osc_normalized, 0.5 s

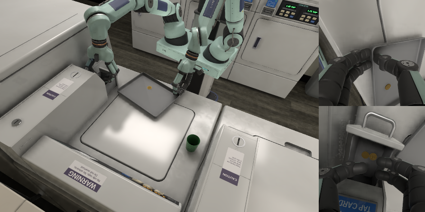R 799 -135 77, 12 1 -99, -42 91 -4, 17, tips 0 -21 158, 15 18 160, -15 18 160. L 591 169 25, 42 -3 -91, 90 -6 42, 1, tips 0 13 176, 15 -10 178, -15 -10 178. Camera 1260 484 737, -56 -35 -75, -58 81 6

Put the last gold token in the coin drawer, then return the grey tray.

[-0.162, 0.179, 0.113, 0.003, 0.028, -0.015, 0.63, 0.000, -0.022, 0.000, 0.000, 0.028, 0.000, 0.000, 0.015, 0.000, 0.000, 0.000, 0.000, 0.000, 0.000, 0.000, 1.00, 0.000, 0.000, 0.000, 0.000, 0.000, 0.000, 0.000, -0.007, 0.009]
